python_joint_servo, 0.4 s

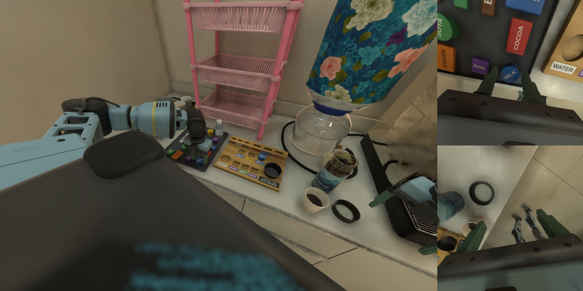R joints 88 43 -78 102 86 -98 92, 450 -216 161, 0 0 -100, -56 -83 0, 100. L joints 79 73 -89 110 79 -78 52, 371 402 38, -1 1 -100, 24 -97 -1, 48. Torso joints 520. Base. Head 39 43. Camera 72 52 549, 57 45 -68, 62 -78 0
right.servo_j([1.544, 0.753, -1.354, 1.779, 1.495, -1.708, 1.605])
right.gripper.move(0.100)
left.servo_j([1.371, 1.273, -1.551, 1.923, 1.380, -1.356, 0.911])
left.gripper.move(0.048)
torso.move(0.520)
base.move(0.000, 0.000, 0.000)
head.move(0.672, 0.753)

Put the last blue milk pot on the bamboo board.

left.servo_j([1.358, 1.266, -1.556, 1.913, 1.371, -1.340, 0.910])
left.gripper.move(0.045)
